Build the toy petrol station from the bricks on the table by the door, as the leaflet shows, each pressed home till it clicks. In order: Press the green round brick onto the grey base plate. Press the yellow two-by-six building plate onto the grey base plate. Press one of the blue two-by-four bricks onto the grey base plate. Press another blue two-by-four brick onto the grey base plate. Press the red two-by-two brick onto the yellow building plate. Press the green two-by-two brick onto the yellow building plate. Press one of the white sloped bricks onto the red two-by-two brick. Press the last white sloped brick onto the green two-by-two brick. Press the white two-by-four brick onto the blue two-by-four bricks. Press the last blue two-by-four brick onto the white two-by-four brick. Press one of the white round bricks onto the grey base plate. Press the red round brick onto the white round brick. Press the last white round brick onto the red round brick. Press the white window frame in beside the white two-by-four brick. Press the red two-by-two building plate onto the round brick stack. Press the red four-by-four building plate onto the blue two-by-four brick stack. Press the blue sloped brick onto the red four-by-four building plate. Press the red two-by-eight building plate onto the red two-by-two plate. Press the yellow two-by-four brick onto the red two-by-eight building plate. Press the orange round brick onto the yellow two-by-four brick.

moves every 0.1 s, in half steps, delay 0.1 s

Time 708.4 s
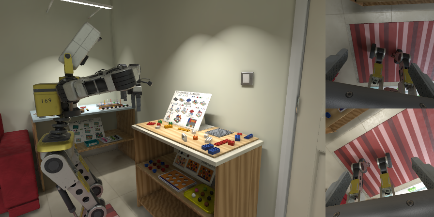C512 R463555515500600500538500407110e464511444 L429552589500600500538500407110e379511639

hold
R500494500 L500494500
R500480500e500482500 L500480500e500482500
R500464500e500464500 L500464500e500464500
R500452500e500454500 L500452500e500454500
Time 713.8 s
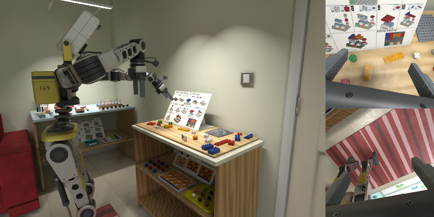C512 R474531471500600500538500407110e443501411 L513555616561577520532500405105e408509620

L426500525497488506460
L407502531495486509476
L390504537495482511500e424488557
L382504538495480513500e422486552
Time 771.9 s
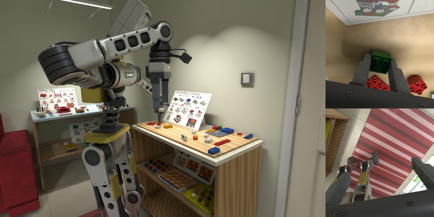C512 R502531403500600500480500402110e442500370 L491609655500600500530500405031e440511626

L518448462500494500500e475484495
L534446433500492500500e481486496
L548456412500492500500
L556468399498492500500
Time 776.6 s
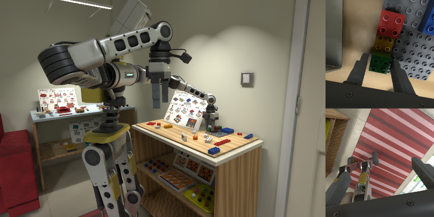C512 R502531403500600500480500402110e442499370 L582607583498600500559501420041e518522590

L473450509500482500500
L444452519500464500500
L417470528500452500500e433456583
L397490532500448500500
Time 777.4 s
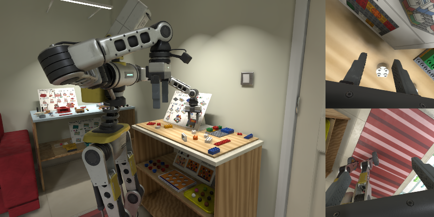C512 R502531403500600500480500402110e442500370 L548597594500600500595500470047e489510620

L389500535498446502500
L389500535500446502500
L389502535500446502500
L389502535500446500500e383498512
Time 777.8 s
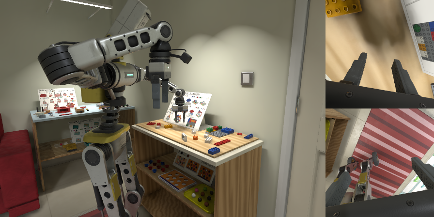C512 R502531403500600500480500402110e442500370 L525597602500600500599500510047e466509627

L389502535500446500500e379498502
L389500535500446502500e378494490
L389500535500444502500e383486484
L393504533500446500500e390488475
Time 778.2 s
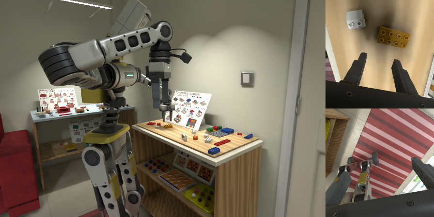C512 R502531403500600500480500402110e442500370 L501597610500600500587500549047e440507626

L415518526500456500500e420492475
L444532519500466502500e458500487
L471532510500480502500e492504497
L490522503500492500500e504504502
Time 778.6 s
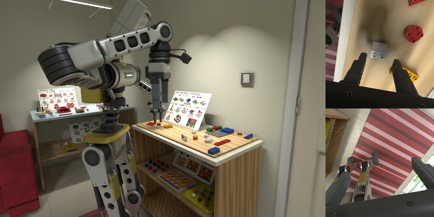C512 R502531403500600500480500402110e442500370 L488602614500600500572500570047e428507623

L500512500500498500500
hold
hold
hold
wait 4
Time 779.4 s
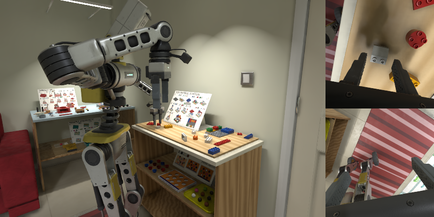C512 R502531403500600500480500402110e442500370 L488604614500600500571500570047e429507623

L500508500500502500500
L500518500500504500500
L500528500
L500532500
L500526500
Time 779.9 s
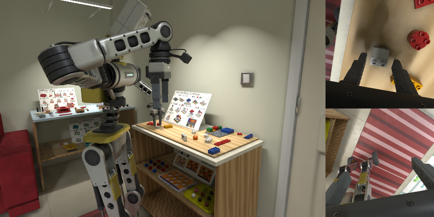C512 R502531403500600500480500402110e442500370 L488608614500600500572500569047e433508624

L500514500
hold
hold
L500500500500500500460
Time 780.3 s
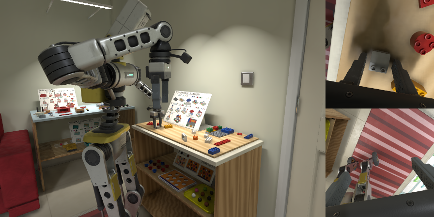C512 R502531403500600500480500402110e442500370 L488611614500600500572500569047e434509624

L500500500500500500460
L500500500500500500470
hold
L500498500
L500484500500498500500
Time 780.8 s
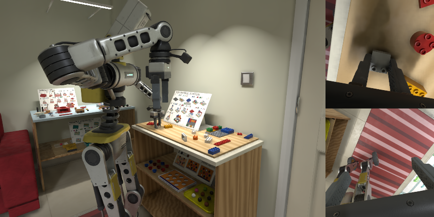C512 R502531403500600500480500402110e442500370 L488611614500600500572500569031e434509624

L498466504500494500500
L492448515500488500500e456488483
Re500500500 L487438528500484500500e449486480
L478444549500480500500e449484476
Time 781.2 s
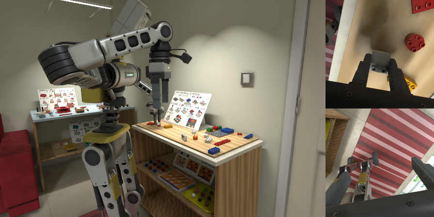C512 R502531403500600500480500402110e442500370 L486601617500600500567500575031e426506622

L470456568500478500500e455484477
L467472576500478500500e468492482
L469486574500480500500
L475496559500484502500
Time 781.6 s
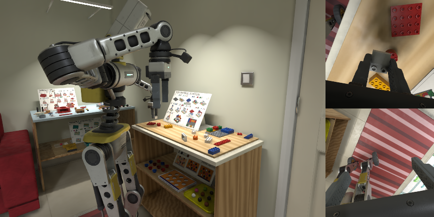C512 R502531403500600500480500402110e442500370 L480594632500600499554500584031e418504618

L481500543500490502500
L490500521502496500500
L497500506
hold
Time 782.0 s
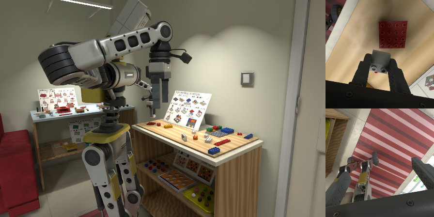C512 R502531403500600500480500402110e442500370 L477594638500600500550500587031e418504617

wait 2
B500500494
B500500484
B500500472
L502500500 B500500460
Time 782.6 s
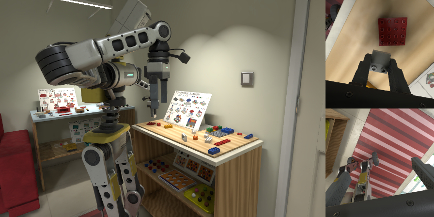C512 R499531401500600500477500403110e436500370 L482594636500600500553500585031e423504618

R498500498 B500500450
B500500441
L502500498 B500500434
B500500428
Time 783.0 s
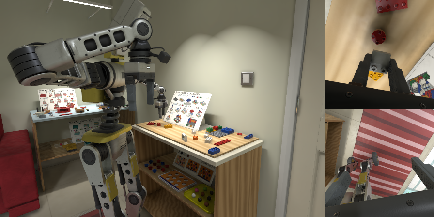C512 R482531392500600500462500407110e414500371 L502594627500600500565500576031e443504618

B500500424
B500500421
R498500500 B500500420
B500500421
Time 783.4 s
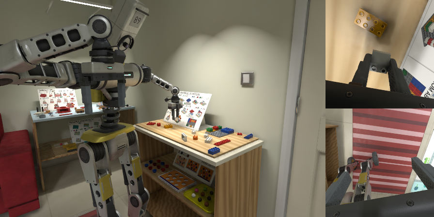C512 R456531383500600500442500418110e384500379 L529594607500600500581500559031e470504612

B500500424
B500500429
B500500435
B500500443
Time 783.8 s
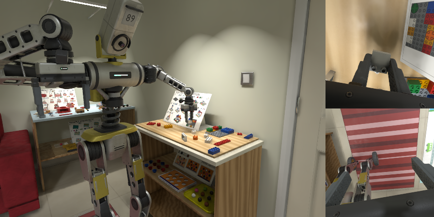C512 R429531381500600500426500433110e359500392 L550594584500600500592500540031e493504602

R502500500 B500500452
L500500502 B500500463
B500500474
B500500485
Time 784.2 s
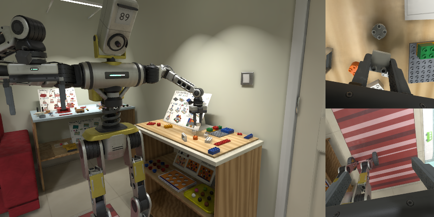C512 R413531382500600500418500443110e347500402 L560594567500600500596500527031e504504594

R502500500 L498500502
hold
hold
hold
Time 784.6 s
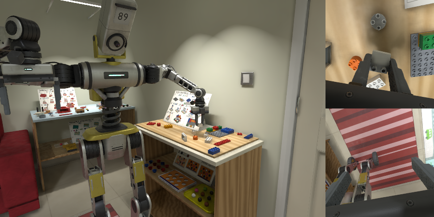C512 R412531383500600500417500445110e346500402 L561594566500600500597500526031e504504593

L513494510500496500500
L531490524500490500500
L551492540500484500500
L567498552500480500500
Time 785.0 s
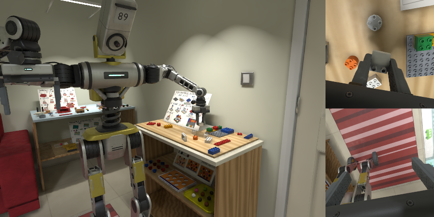C512 R412531383500600500417500445110e346500402 L565592569500600500595500530031e507504593

L580500563500476500500e545522487
L587500568500474500500e554526479
L587504570502474500500e565528470
L585512566502474498500
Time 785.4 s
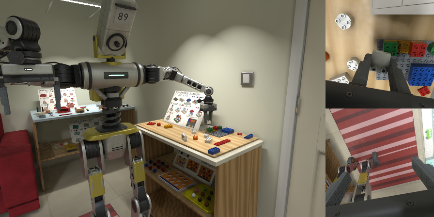C512 R412531383500600500417500445110e346500402 L582593583500600499588501547031e519510588

L566526550502478498500
L542536535502486498500
L522532517502492498500
L507522507
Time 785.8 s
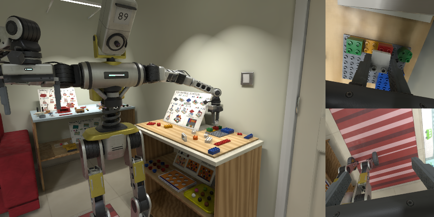C512 R412531383500600500417500445110e346500402 L595598592500600500581500559031e530515581

hold
hold
hold
hold
L500502500
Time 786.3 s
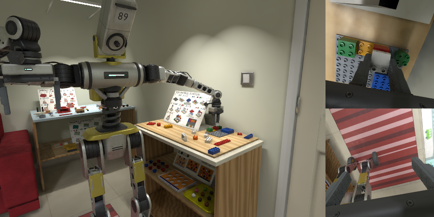C512 R412531383500600500417500445110e346500402 L595600592501600500581499559031e530515581

L500506498500500502500
L500510498498500504500
L500510500
L500510500
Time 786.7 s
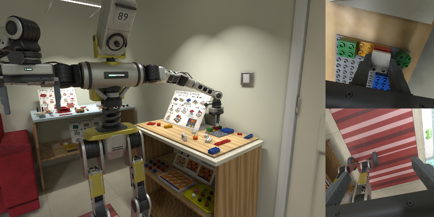C512 R412531383500600500417500445110e346500402 L595602592499600499581501559031e531517579

L500508500
L498506500
L498512502
L498522500
